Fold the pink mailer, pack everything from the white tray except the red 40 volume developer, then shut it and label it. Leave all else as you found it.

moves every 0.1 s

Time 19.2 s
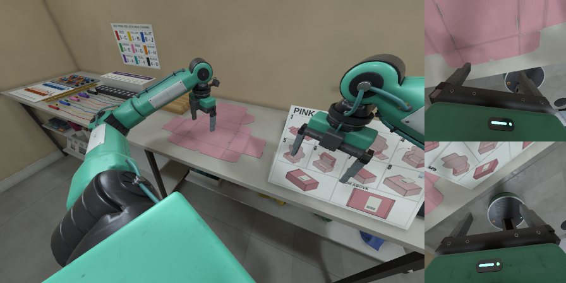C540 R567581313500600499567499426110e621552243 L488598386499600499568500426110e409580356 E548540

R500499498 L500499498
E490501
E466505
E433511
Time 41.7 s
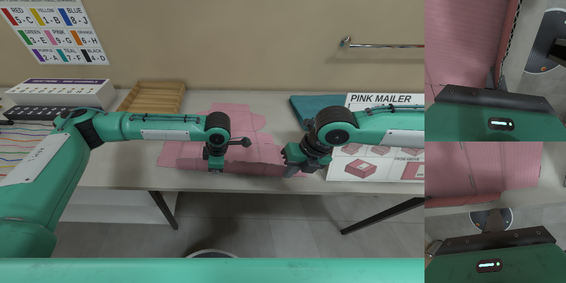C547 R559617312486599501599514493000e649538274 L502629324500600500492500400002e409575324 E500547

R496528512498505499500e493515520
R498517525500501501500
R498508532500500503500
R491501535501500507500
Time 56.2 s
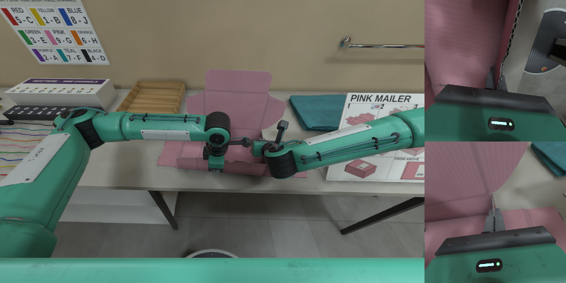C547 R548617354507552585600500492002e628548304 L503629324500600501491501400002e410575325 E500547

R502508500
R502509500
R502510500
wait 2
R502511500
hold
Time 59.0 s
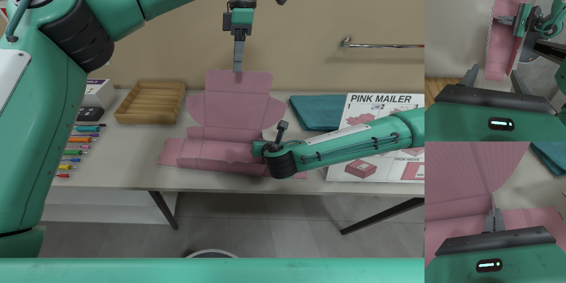C547 R548618353508553585600500491002e627548304 L516550362499599488490488401074e443518320 E500547

L506530519500500500500e514518506
L502535507e498518507
L499530500
L499521498
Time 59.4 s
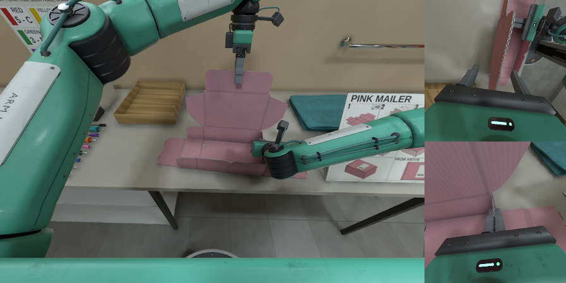C547 R548618353507553585600500491002e628548304 L519563369498599488490488401074e445524322 E500547

L499510499
hold
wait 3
L500501500
L500502500
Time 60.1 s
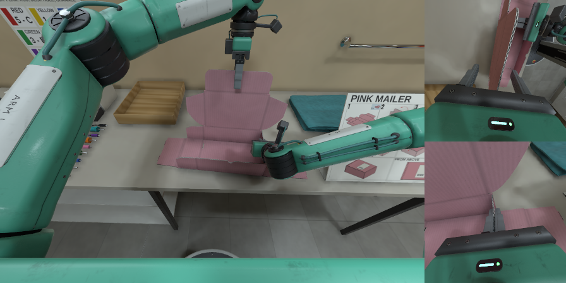C547 R548618353507553585600500491002e627548304 L519565368498599488490488401074e444525323 E500547

hold
hold
hold
L499500500500500500460
L499500500500500500460
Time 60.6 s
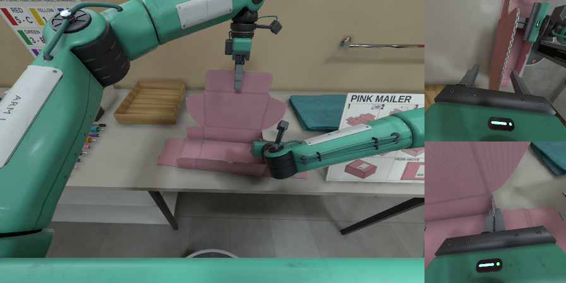C547 R548618353507553585600500491002e627548304 L519566368498599488490488401064e444526323 E500547

L499500500500500500460
L500500500500500500460
L500500500500500500476
hold
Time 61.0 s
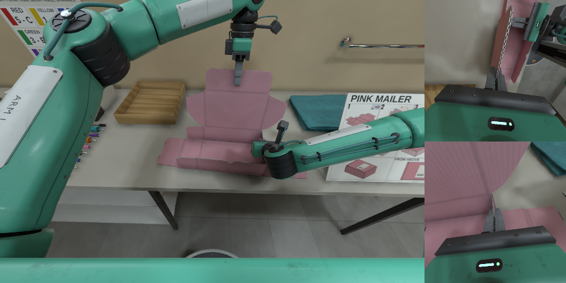C547 R548618353507553585600500491002e628548304 L519566369498599488490488401002e444526323 E500547

L500501503504500499500
L500502508512500498500
L501504511521500498500
L501506512529499497500e472486495
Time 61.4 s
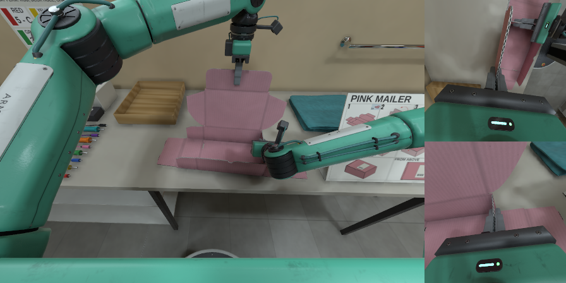C547 R548618353507553585600500491002e628548304 L519566371500600499490499401002e439524322 E500547

L501509512534499496500e470484493
L500511511535499497500e473485492
L500514510535499497500e481488493
L500516509534499497500
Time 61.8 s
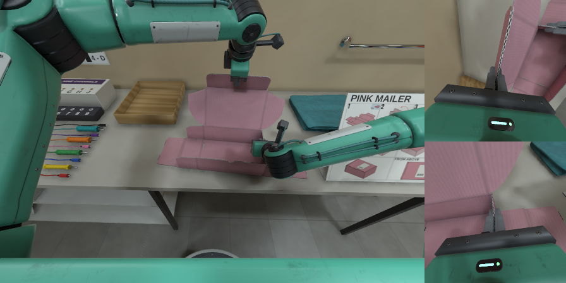C547 R548617353508553585600500491002e628548304 L519569376506586551492552415002e428517319 E500547

L500518508533499498500
L500520508532499498500
L500520507528499498500
L499518505522499499500
